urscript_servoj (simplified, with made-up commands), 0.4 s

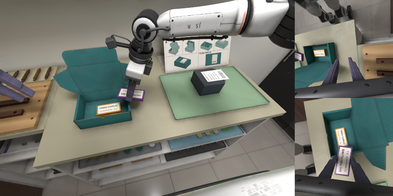R joints 102 23 -104 91 -78 66 -5, 499 -23 964, 8 24 -97, 94 -35 0, 50. L joints 69 53 -46 78 90 -106 23, 515 332 1013, 0 -34 -94, -1 94 -34, 34. Torso joints 381. Base. Head -12 50. Camera 145 -16 1345, 63 -13 -77, -21 -98 0
right: servoj([1.7771, 0.4062, -1.8190, 1.5882, -1.3566, 1.1530, -0.0818])
right: rq_move(154)
left: servoj([1.2007, 0.9188, -0.7963, 1.3544, 1.5743, -1.8506, 0.4086])
left: rq_move(187)
set_torso([0.381])
set_base([0.000, 0.000, 0.0000])
set_head([-0.2075, 0.8733])

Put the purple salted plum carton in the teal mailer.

right: servoj([1.6596, 0.0947, -1.7510, 1.2266, -1.3106, 1.2008, -0.4523])
right: rq_move(157)
left: servoj([1.2013, 0.9178, -0.7961, 1.3545, 1.5748, -1.8510, 0.4098])
set_base([0.000, 0.000, -0.0003])
set_head([-0.2052, 0.8725])
